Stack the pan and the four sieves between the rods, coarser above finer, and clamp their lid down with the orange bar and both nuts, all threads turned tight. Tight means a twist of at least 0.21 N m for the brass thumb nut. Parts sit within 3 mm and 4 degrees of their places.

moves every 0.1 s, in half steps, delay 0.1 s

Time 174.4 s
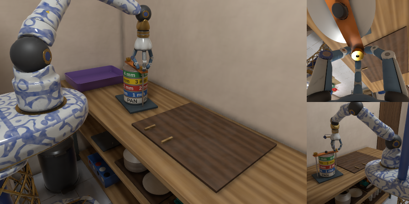C526 R490577512498600501596502473039t500473646i524513646m477514646e421487478

R500498500500430500500t500504500m503498500
R500500500500474500500t500504500i496498500m504498500
R500500500t500504500
Rt500499500i496498500m504498500
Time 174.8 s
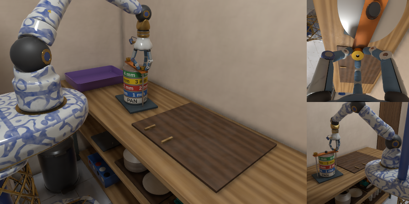C526 R490577512499600501597501526030t500477646i520511646m480511646e425483475

R500500500500504500500t500506497i492495496m508496496
R500500500500528500500t500515493i482490490m517490490
R500500498500556500500t500522489i474485483m525485483e487512515
R498498500500568500500t500520490i476487484m522486485
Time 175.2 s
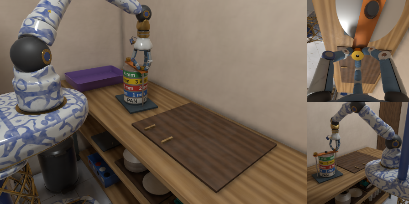C526 R490577511499600501598501517025t500478646i518509646m483510646e424484475

R498498500500572500500t500517492i478490487m517487489
R498496500500572500500t500517492i477489487m518486488
R498496500500572500500i478490487
R500496500500572500500i477489487
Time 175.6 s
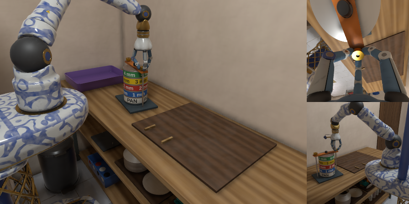C526 R489577511498600501594502466024t500480645i518509646m484511645e421487478

R500496500500570500500t500520490i474488484m521484485e485518517
R500496502500562500500t500522488i471486481m524482483
R500496502500550498500t500523488i470486480m525481482
R500496500500544500500
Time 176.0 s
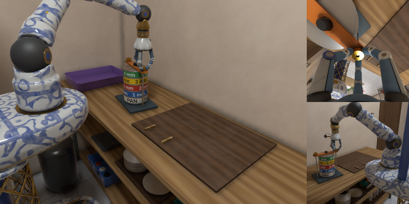C526 R489577511498600501565502424024t500480645i518509646m484511645e419490482

R500496500502542500500
R500496502502542500500
R500496502500544500500
R500496502500544500500i469487480m523482483
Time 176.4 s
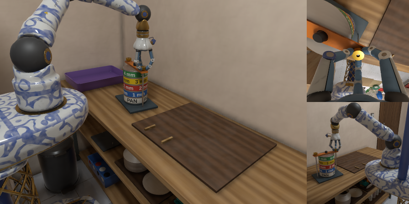C526 R489577511498600501538502407023t500480645i519508646m485510645e417491483

R500496502500542498500
R502496500500542498500e492514510
R502496500500544500500t500521488i468488480m521481483
R502496500500544500500
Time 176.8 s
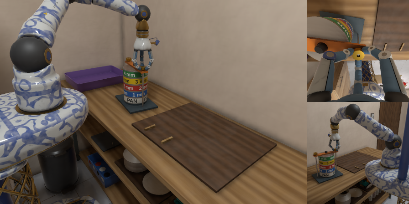C526 R489577512499600501507501400023t500480645i520508646m485510645e415494485

R502496500500542500500
R502496500502534500500
R502496500502522500500t501521489i467490480
R502496500500516500500
